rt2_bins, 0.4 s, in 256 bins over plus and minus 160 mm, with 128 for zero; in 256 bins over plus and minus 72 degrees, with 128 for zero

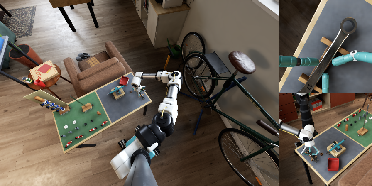R 453 -378 -5, -1 -12 -99, 13 98 -12, 30, tips 0 -21 168, 18 11 168, -18 11 167. Camera 35 -48 1166, 33 -26 -91, -63 -78 0

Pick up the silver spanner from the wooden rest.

0 128 128 128 128 128 128 228 128 132 128 123 126 128 132 125 128
